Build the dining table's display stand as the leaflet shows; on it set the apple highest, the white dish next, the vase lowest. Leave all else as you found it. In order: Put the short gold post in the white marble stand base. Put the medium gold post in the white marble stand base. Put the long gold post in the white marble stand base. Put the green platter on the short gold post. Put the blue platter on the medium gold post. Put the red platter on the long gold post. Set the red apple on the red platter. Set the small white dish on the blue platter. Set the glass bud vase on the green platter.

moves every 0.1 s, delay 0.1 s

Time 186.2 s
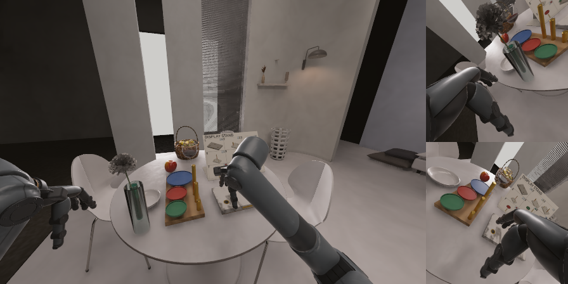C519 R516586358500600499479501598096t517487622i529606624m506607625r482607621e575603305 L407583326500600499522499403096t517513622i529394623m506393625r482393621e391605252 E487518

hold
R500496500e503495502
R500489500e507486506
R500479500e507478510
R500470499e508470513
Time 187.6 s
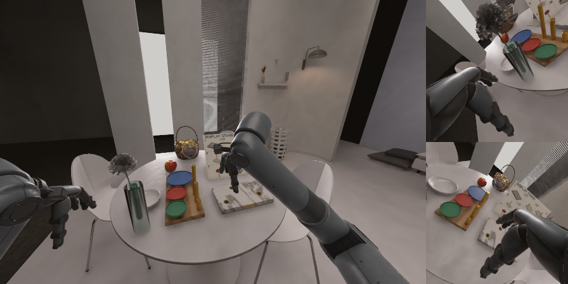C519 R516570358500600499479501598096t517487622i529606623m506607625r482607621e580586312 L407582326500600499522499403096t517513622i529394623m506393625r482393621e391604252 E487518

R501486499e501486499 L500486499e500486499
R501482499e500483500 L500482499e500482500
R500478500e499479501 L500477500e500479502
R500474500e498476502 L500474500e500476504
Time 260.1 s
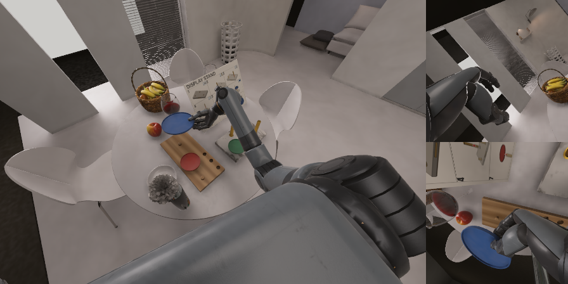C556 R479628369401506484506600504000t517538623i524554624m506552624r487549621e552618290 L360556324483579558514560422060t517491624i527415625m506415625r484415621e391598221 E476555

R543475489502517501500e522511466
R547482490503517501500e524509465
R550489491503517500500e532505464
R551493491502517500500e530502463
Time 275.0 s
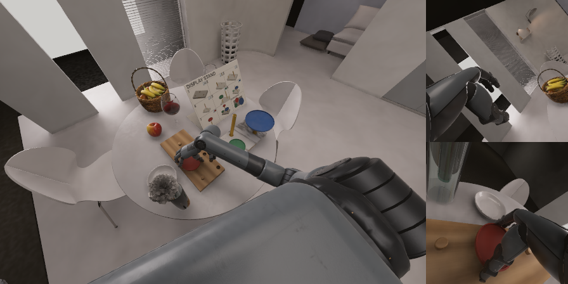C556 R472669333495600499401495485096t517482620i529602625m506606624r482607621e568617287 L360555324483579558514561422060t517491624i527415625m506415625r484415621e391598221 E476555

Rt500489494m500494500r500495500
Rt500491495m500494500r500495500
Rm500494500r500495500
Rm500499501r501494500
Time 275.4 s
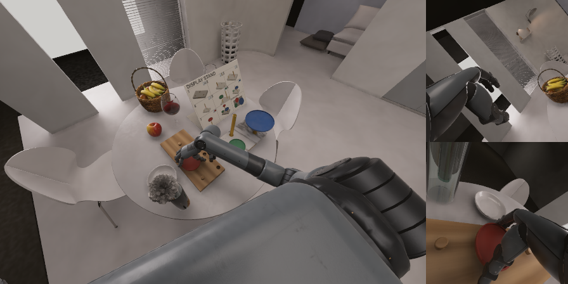C556 R472669333495600499401495485096t517471613i529602625m506601624r483601621e568617286 L360556324483579558514561422060t517491624i527415625m506415625r484415621e391598221 E476555

Rt500502501i500499500m500498500
Rt500506504i500498501m500497501
R501499500t500509505i500496501m500496500
R501497500
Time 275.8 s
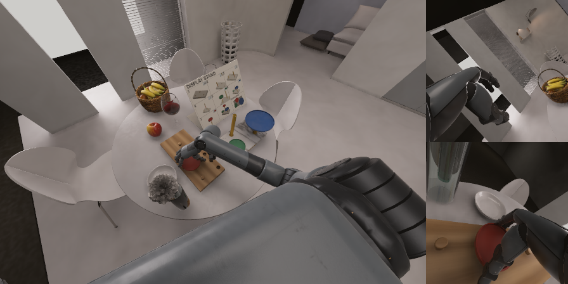C556 R472669332495600499401495485096t517475616i529601625m506600625r483596621e568617286 L360556324483579558514561422060t517491624i527415625m506415625r484415621e391598221 E476555

R501494501t499505502i500496501m500496500
R501491501t499503502r500499500
R501488500
R500486499t500501501
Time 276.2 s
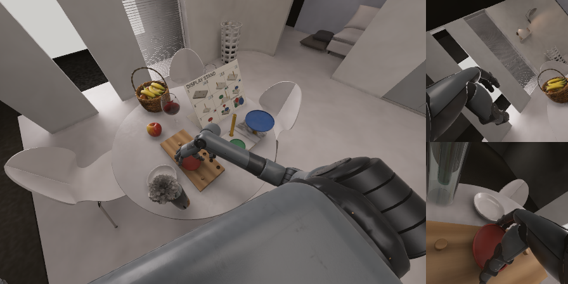C556 R472665333495600499401495485096t516481619i528598626m506598624r483596621e568617287 L360556324483579558514561422060t517491624i527415625m506415625r484415621e391598221 E476555

R499485499t501510502i499491500m500490500r500496500
R499485499i499491499r501491500
R499487499t500509502
R499491500t500500501i501507498m500499500r500497500
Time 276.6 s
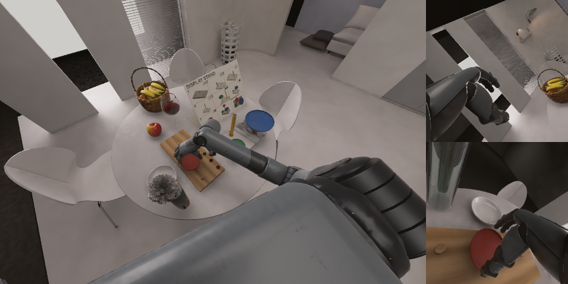C556 R472659332495600499401495485081t517490622i527588626m506588624r484588621e569616288 L360556324483579558514561422060t517491624i527415625m506415625r484415621e391598221 E476555

R499495500i500502499m500495500r500495500
Ri500497499r500495500
Rt500502501i500495500m500495500
Rt500503501i499494500m500495500r500495500
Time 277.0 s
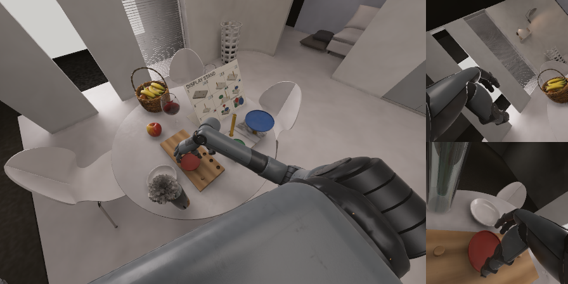C556 R472658332495600499401495485081t517489622i527588624m506584624r484583621e569616288 L360556324483579558514561422060t517491624i527415625m506415625r484415621e391598221 E476555

Ri499494500m500495500r500495500
Rt500506501m500495500r500495500
Ri499495500m500495500r500495500
Rt500506500i500495500m500495500r500495500
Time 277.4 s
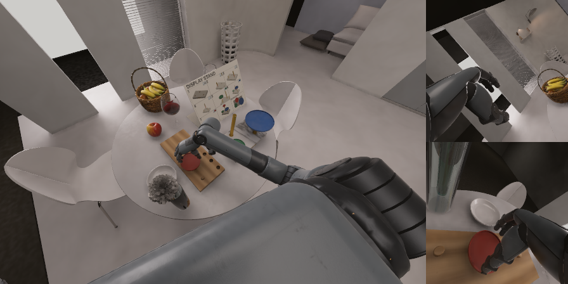C556 R472658332495600499401495485068t517495624i527582624m506578625r485577621e569616288 L360556324483579558514561422060t517491624i527415625m506415625r484415621e391598221 E476555

Rt500504500i500495500m500495500r500495500
Rt500504500i500495500m500495500r500495500
Rt500504500i500495500m500495500r500495500
Rt499504500i500495500m500495500r500495500
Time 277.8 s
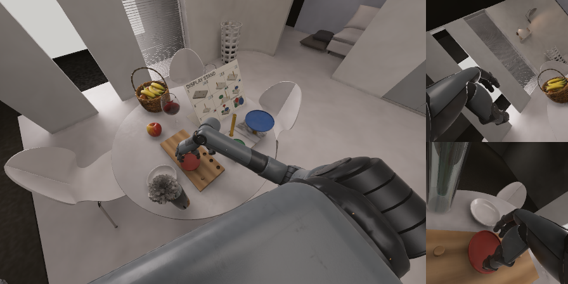C556 R472658332495600499401495485057t517500624i526576624m506571625r485571621e569616288 L360556324483579558514561422060t517491624i527415625m506415625r484415621e391598221 E476555

Rt499504500i500496500m500495500r500495500
Rt500504500i500496500m500495500r500495500
Rt500504500i500496500m500495500r500495500
Rt500505500i500496500m500495500r500495500
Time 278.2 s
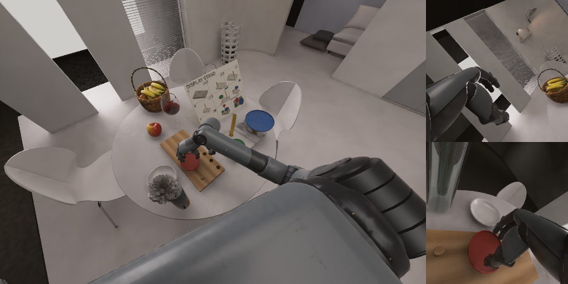C556 R472658332495600499401495485046t517505624i526570624m506565625r486565621e569616288 L360556324483579558514561422060t517491624i527415625m506415625r484415621e391598221 E476555

Rt500506500i500496500m500495500r500495500
Rt500506500i500496500m500495500r500495500
Rt500507500i500496500m500495500r500495500
Rt500508500i500496500m500495500r500495500
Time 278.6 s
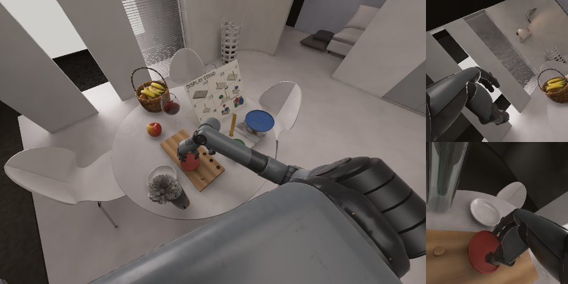C556 R472658332495600499401495485034t517512624i525566624m506559625r486559621e569616288 L360556324483579558514561422060t517491624i527415625m506415625r484415621e391598221 E476555

Rt500509500i500496500m500495500r500495500
Rt500509500i500496500m500495500r500495500
Rt500508500i500496500m500495500r500495500
Rt500508500i500496500
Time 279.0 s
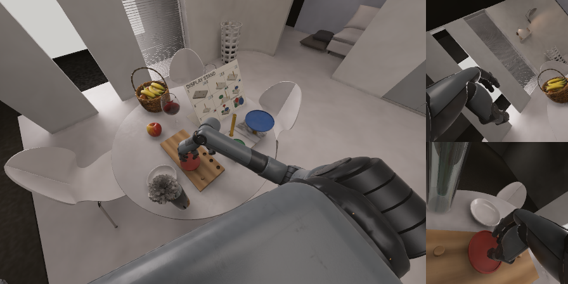C556 R472658332495600499401495485018t517522624i525561625m506553625r487553621e569616288 L360556324483579558514561422060t517491624i527415625m506415625r484415621e391598221 E476555

R500499500t500508500i500501500m500508500r499508500
R500498501t500508500i500502500
R500497502t500502500i501506500m500512500r499509500
R501496503t500494500i501510500m500513500r499511500
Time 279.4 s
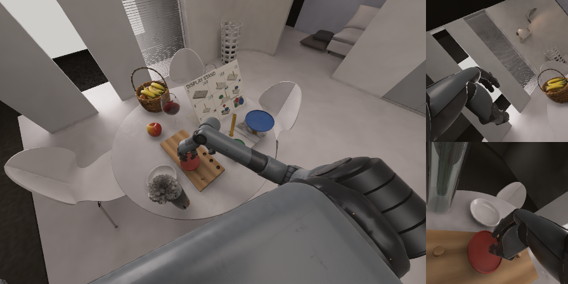C556 R472657333495600499401495485015t517530624i525562624m506561625r486560621e569616289 L360556324483579558514561422060t517491624i527415625m506415625r484415621e391598221 E476555

R501495503t500498500i500503500m500504500r500505500
R500494504t500494500i501506500m500506500r499508500
R500493504t500498500i500502500m500501500r500503500
R500494504501500501500t500493500i501507500m500508500r499508500
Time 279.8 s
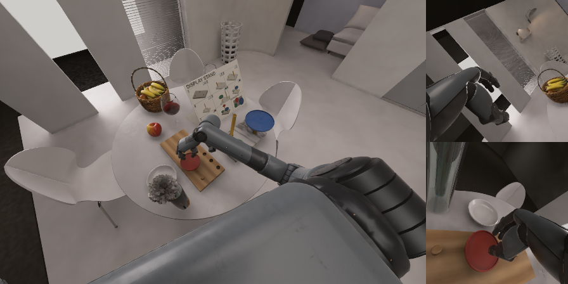C556 R472655334495600499401495485028t517525624i526569625m506569625r485569621e569615290 L360556324483579558514561422060t517491624i527415625m506415625r484415621e391598221 E476555

R500495504t500498500i500502500m500502500r500502500
R500496502500500500500t500494500i501506500m500506500r499506500
R500497501t500490500i501510500m500510500r499510500
Rt500485500i501515500m500515500r499513500
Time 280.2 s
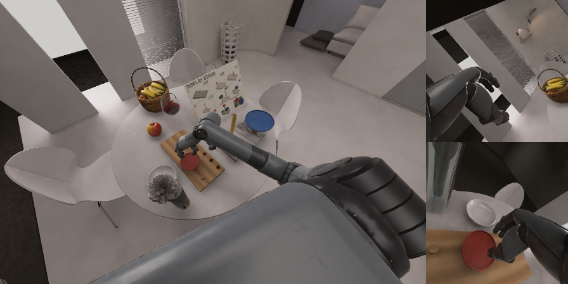C556 R472653335495600499401495485041t517518624i526576625m506576625r485576621e569615291 L360555324483579558514561422060t517491624i527415625m506415625r484415621e391598221 E476555

Rt500482500i502517500m500517500r499515500
Rt500481499i501515500m500518499r499516500
Rt500482499i502517500m500518500r499516500
Rt500482496i502517497m500518498r498517498
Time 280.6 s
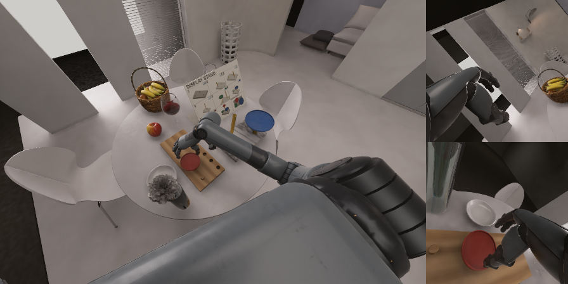C556 R472653335495600499401495485086t517496624i528597625m506598625r483596621e569615291 L360556324483579558514561422060t517491624i527415625m506415625r484415621e391598221 E476555

Rt500481493i502517494m500517495r498519495
Rt500487494
hold
hold
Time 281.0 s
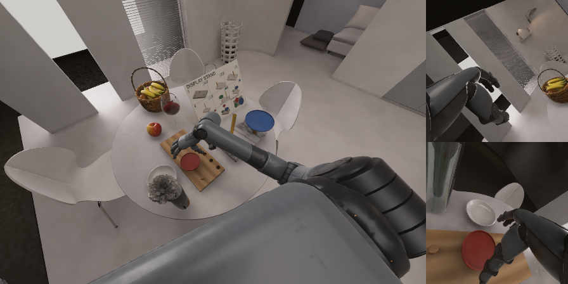C556 R472653335495600499401495485096t516478617i530614619m506615620r481614617e569615291 L360556324483579558514561422060t517491624i527415625m506415625r484415621e391598221 E476555

hold
R500504499
R501509498t500501500
R501515497
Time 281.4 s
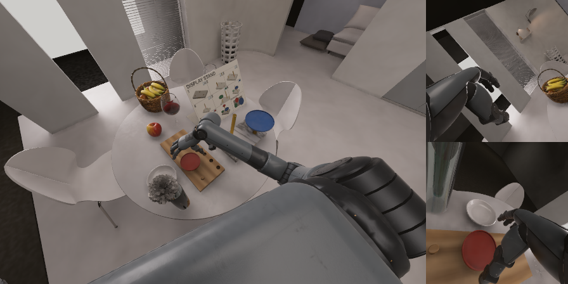C556 R472655335495600499401494485096t516477617i530614619m506615620r481615616e569615290 L360556324483579558514561422060t517491624i527415625m506415625r484415621e391598221 E476555

R501520495
R501522495
R501521496
R501518497
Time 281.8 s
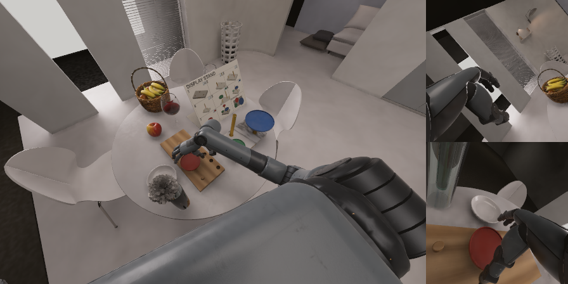C556 R472664333495600499401495485096t517479617i530614619m506615620r481615616e569616288 L360555324483579558514561422060t517491624i527415625m506415625r484415621e391598221 E476555

R501515498
R500510499
R500506500t500501500i500496502m500498502r500497502
R500503500t500503501i499494503m500495503r500495503
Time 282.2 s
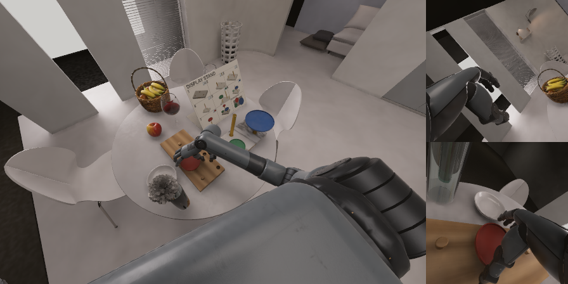C556 R472669333495600499401495485096t517479617i530614619m506615620r481614617e569617287 L360556324483579558514561422060t517491624i527415625m506415625r484415621e391598221 E476555

R500502500t500504502m500495503
Rt500505503i500496503m500494503r501495503
Ri500497502m500495502r500495502
Rt500504502i500496502m500495501r500495501
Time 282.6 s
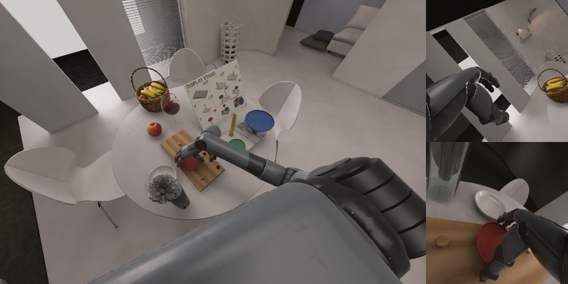C556 R472669333495600499401495485096t517483620i529608623m506608624r482608621e568617287 L360556324483579558514561422060t517491624i527415625m506415625r484415621e391598221 E476555

Rt500505502i499495502m500495501r500495500
Rt500505502m500495500r501494500
Rt500499500i500497501m500494500r501494500
Rt500501500i500499500m500499500r500496500
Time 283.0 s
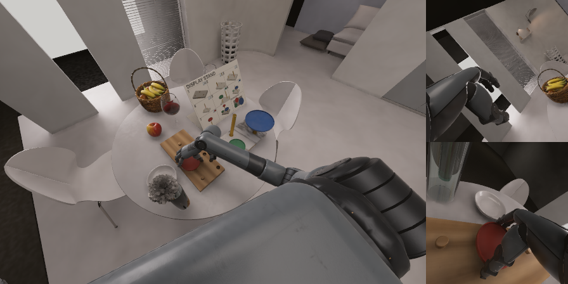C556 R472669333495600499401495485096t517485621i529604624m506603624r483601621e568617287 L360555324483579558514561422060t517491624i527415625m506415625r484415621e391598221 E476555

Rt500506502i500498501
Rt500512503i500497501m500499501
Rt500512503i500496501m500497501
R500499500i500494502m500495501
R499497500t500513503i499489502m500490500r500495500
R499493500
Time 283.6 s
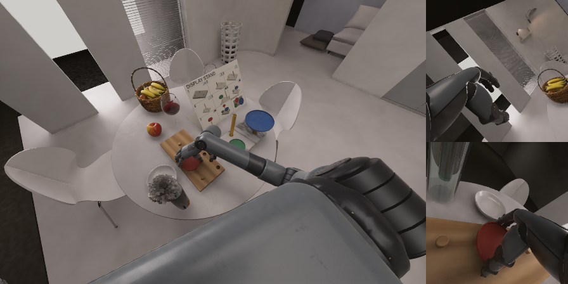C556 R472669333495600499401495485096t517489622i529604624m506604625r483599621e568617287 L360555324483579558514561422060t517491624i527415625m506415625r484415621e391598221 E476555

R500490500
R500488500t501514504i500493502
R500486499
R500484499e499500500
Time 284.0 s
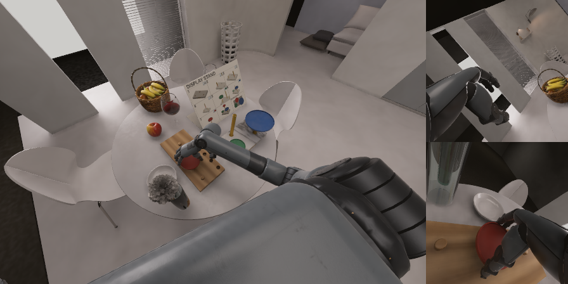C556 R472664333495600499401494485096t516486622i529601625m506602624r483595621e569616288 L360555324483579558514561422060t517491624i527415625m506415625r484415621e391598221 E476555

R500485499
R499488499
R499491500
R500495500
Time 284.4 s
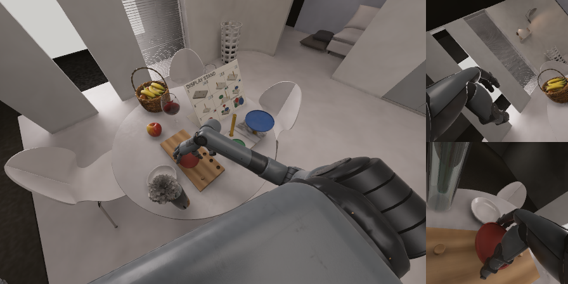C556 R472659332495600499401494485096t517486622i529602625m506602624r483595621e569616288 L360556324483579558514561422060t517491624i527415625m506415625r484415621e391598221 E476555

R500498500
hold
hold
R503497503
R507493507500501500500
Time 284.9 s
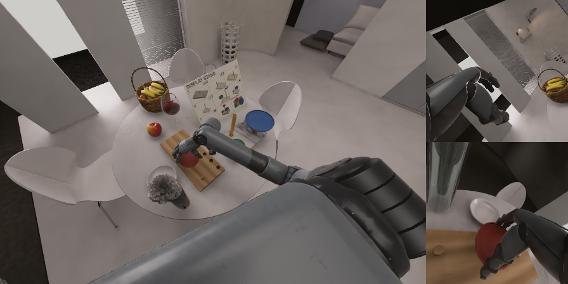C556 R472658332495600499401495485096t517486622i529602625m506602624r483595621e569616288 L360556324483579558514561422060t517491624i527415625m506415625r484415621e391598221 E476555

R514487514500503500500
R521482521500505500500t500515504i500494501m500493501r500498501
R527477527500509500500
R530473530500513499500
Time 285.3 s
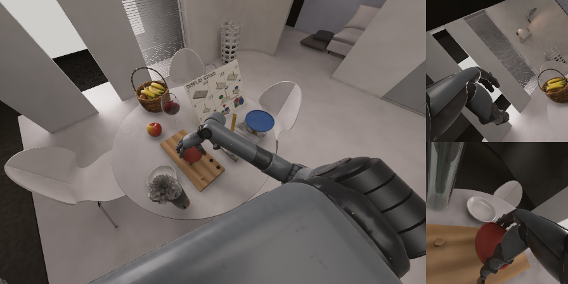C556 R479651340495600500401495491096t517487622i529602625m506603624r483595621e574614290 L360556324483579558514561422060t517491624i527415625m506415625r484415621e391598221 E476555

R532471532500515499500r500499500
R532471533500516500500
R532472533500516500500e509495501
R532472532500516499500
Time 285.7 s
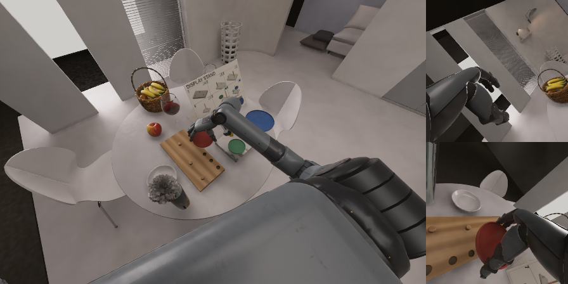C556 R493639354495600501401495514096t517487622i529602624m506603624r483596621e579611290 L360556324483579558514561422060t517491624i527415625m506415625r484415621e391598221 E476555

R532472532500516499500
R532471532500515499500
R533471532500515500500
R532472532501515500500
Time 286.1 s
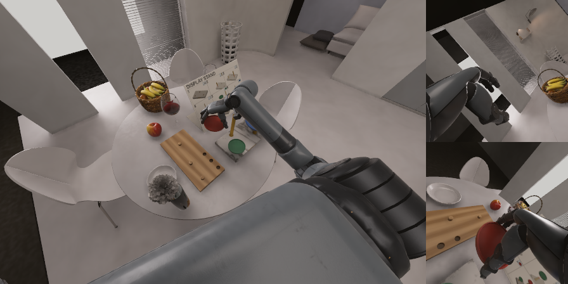C556 R507627368496600502407496537096t517487622i529602624m506603624r483596621e583607294 L360556324483579558514561422060t517491624i527415625m506415625r484415621e391598221 E476555

R532472532501515499500
R531473530500513499500
R527476527500510500500
R522481522500507500500
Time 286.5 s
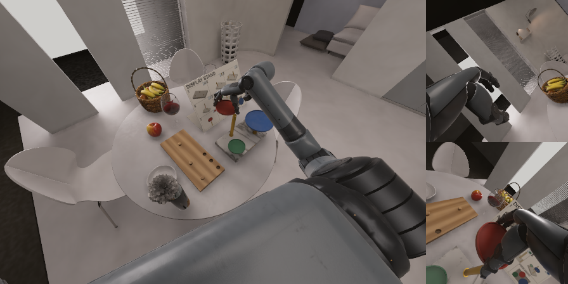C556 R521615382497600503417496555096t517487622i529602624m506603624r483596621e585602299 L360556324483579558514561422060t517491624i527415625m506415625r484415621e391598221 E476555

R516486515501504499500
R509492508
hold
R501499501500500500500
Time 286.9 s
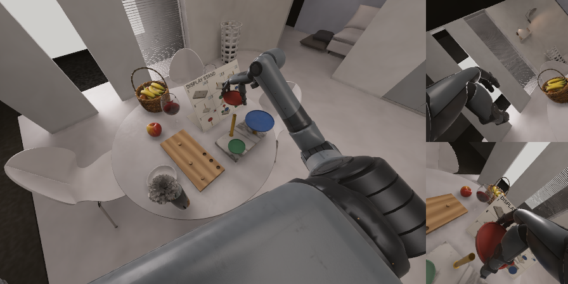C556 R527610387498600503420496559096t517487622i529602624m506603624r483596621e585600301 L360556324483579558514561422060t517491624i527415625m506415625r484415621e391598221 E476555

R500500500
hold
hold
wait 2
R501503497
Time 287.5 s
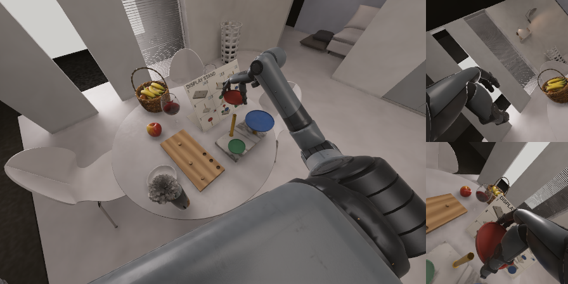C556 R527610387498600503420496559096t517487622i529602624m506603624r483596621e585600302 L360556324483579558514561422060t517491624i527415625m506415625r484415621e391598221 E476555

R502507494
R503511490501500499500
R503514486t499513504i500493502m500491501
R504517485501500499500
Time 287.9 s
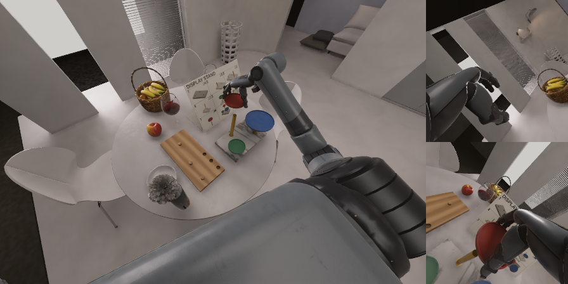C556 R528615383498600504420496559096t517487622i529602624m506603624r483596621e587602297 L360556324483579558514560422060t517491624i527415625m506415625r484415621e391598221 E476555

R504518486501500499500i501493502m500492501
R503517490501500499500i501494501e501509485
R502515494
R500512499
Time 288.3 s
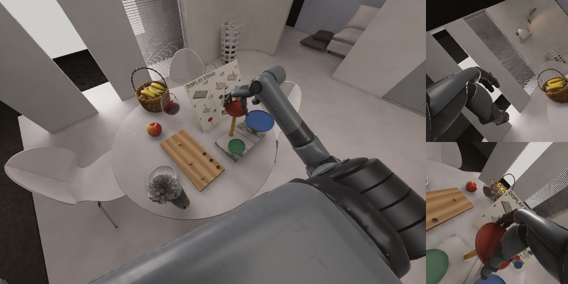C556 R530622379500600506420496560096t516486621i529602624m506603625r483596621e588606290 L360556324483579558514561422060t517491624i527415625m506415625r484415621e391598221 E476555

R499509502
R499508502
R499506502
R500505502t501514505i501494502r499499500
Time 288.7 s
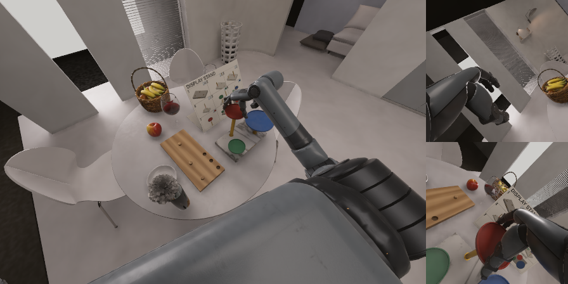C556 R529626380500600505420497559096t516486621i529602624m506603625r483595621e588606289 L360556324483579558514561422060t517491624i527415625m506415625r484415621e391598221 E476555

R500504502i501494502r499499500
R500504501i501494501r499499500
R500503500i501494501r499499500
Ri501494501r499499500
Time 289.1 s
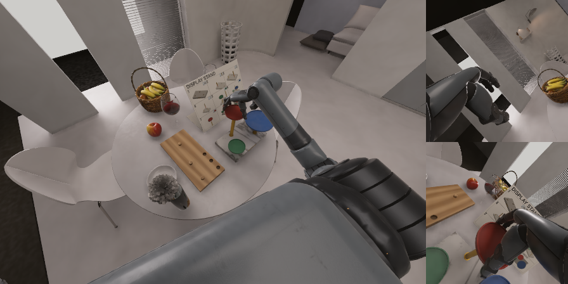C556 R529627380500600506420497559096t517487622i529602624m506603625r483596621e587607289 L360556324483579558514561422060t517491624i527415625m506415625r484415621e391598221 E476555

Ri501494502r499499500
Ri501494502r499499500
Ri501494502r499499500
Ri501493501r499499500
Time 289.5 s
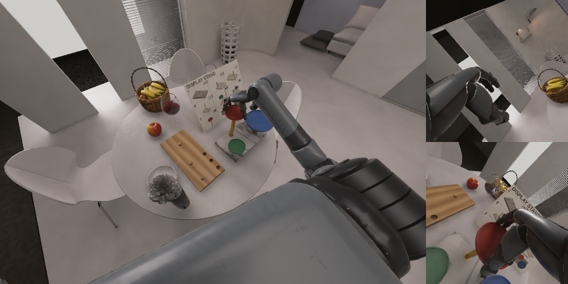C556 R529628380500600506420497559096t517487622i529602624m506603625r483596621e587607289 L360556324483579558514561422060t517491624i527415625m506415625r484415621e391598221 E476555

Ri501493501r499499500
Ri501494501r499498500
R500501500i501494502r499498500
R500502500i501494502r499498500
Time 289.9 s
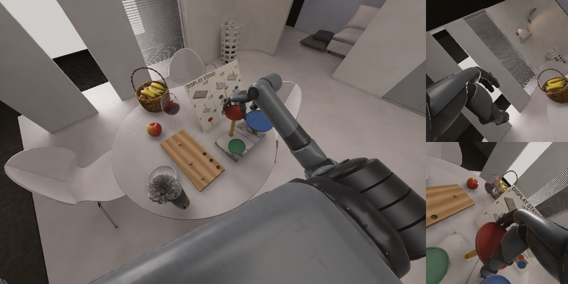C556 R529628380500600506420497559096t517487622i529602624m506603625r483595621e587607289 L360556324483579558514561422060t517491624i527415625m506415625r484415621e391598221 E476555

R500505500i501494502r499498500
R500506500i501494501r499498500
R500506500i501494501r499498500
R500505500i501494501r499498500
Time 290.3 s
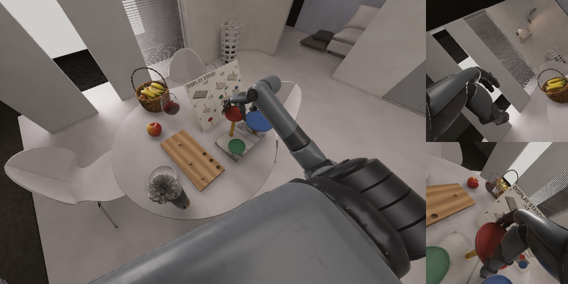C556 R529630380500600505420497559096t517487622i529602624m506603625r483595621e587607289 L360556324483579558514561422060t517491624i527415625m506415625r484415621e391598221 E476555

Ri501494501r499498501
Rt500510503i501496501m500494500r499499500
Rt500503501i500499500m500498500
R500501500t500499500i500501500m500501500r500501500
Ri500502500m500502500r500502500
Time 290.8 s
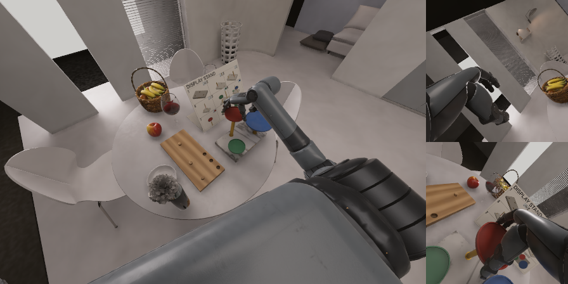C556 R529630380500600506420497559096t517485621i529602624m506603624r483595621e587607289 L360556324483579558514561422060t517491624i527415625m506415625r484415621e391598221 E476555

Rt500499499m500502500r500503500
Rt500497499i500502500m500503501r500503500
R500500500t500494496i501505498m500507498r499507500
R500496500t500491495i501511494m500510495r499513497
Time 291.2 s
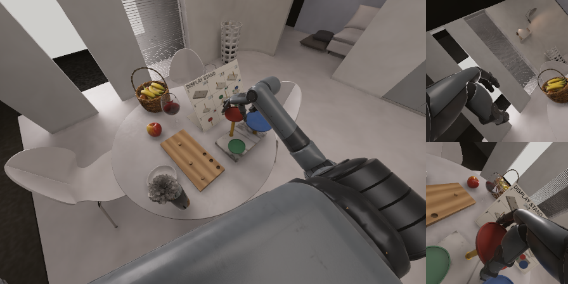C556 R529631380500600505420497559096t516481620i529606623m506608625r483600621e587607289 L360556324483579558514561422060t517491624i527415625m506415625r484415621e391598221 E476555

R500491500i501511494r498516495
R500484500t500498499
R500479500t500501501
R500479499
